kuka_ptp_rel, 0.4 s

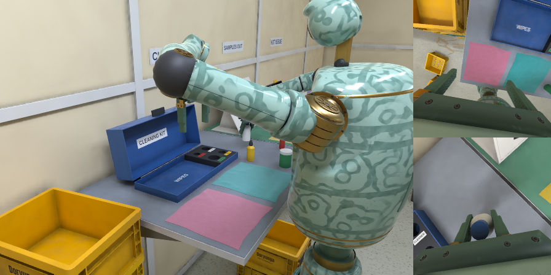R joints 95 66 -111 88 -132 65 -134, 547 -487 87, 39 -22 -89, -49 -87 0, 39. L joints 122 41 -98 110 -104 112 -149, 413 166 311, 0 0 -100, 0 -100 0, 110. Torso joints 384. Base. Camera -111 943 587, 50 -80 -32, -85 -53 0

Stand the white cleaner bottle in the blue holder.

R: PTP_REL {A1 -0.87, A2 -13.43, A3 1.43, A4 -6.49, A5 -0.81, A6 4.36, A7 4.90}
R: GRIP(28.9)
L: PTP_REL {A1 -0.02, A2 0.00, A3 -0.03, A4 -0.05, A5 -0.01, A6 -0.01, A7 -0.06}
